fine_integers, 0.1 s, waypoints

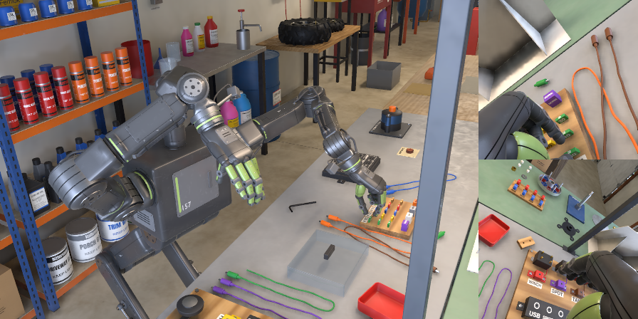R 421 -142 1184, 0 0 -100, 100 0 0, 96, tips 15 -12 123, 21 106 124, 4 106 125, -13 107 122, -28 104 102. L 474 337 910, 4 1 -100, -96 -27 -5, 4, tips 15 -33 124, 15 -61 125, 6 -43 74, -10 -40 66, -21 -40 59. Base. Camera 1055 -758 1676, -64 63 -44, 72 69 -5
42112,-14233,118426,-22225,-22203,30,9600,1495,-1204,12306,2110,10564,12424,395,10632,12533,-1254,10667,12163,-2815,10435,10224,47427,33678,90977,-24781,18697,-410,430,1502,-3287,12411,1544,-6106,12524,647,-4326,7425,-956,-4045,6551,-2103,-3957,5938,0,0,0

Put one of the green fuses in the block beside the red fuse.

42070,-14222,118441,-22226,-22204,12,9600,1492,-1200,12307,2112,10562,12425,393,10631,12533,-1256,10666,12164,-2816,10434,10224,47418,33703,89630,-24790,18697,-399,369,1529,-3369,12438,1628,-6022,12515,617,-4326,7374,-960,-4061,6474,-2077,-3954,5934,-14,-21,1
